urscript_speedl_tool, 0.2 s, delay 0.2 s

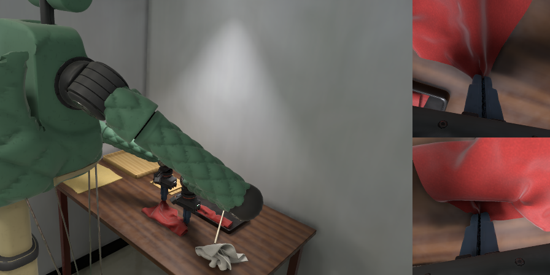R -6 943 1397, 0 100 0, -80 0 60, 2. L -127 913 1532, 0 100 0, -83 0 55, 2. Base. Camera 957, 3 35 94, 100 -9 0

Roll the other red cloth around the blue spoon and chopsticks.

speedl(in_tool([-0.019, -0.024, -0.047, 0.02, 0.00, 0.20]), a=5) # right
rq_move(248) # right
speedl(in_tool([0.004, 0.000, -0.011, 0.00, 0.00, 0.00]), a=5) # left
rq_move(248) # left
set_base([0.000, 0.000, 0.00])
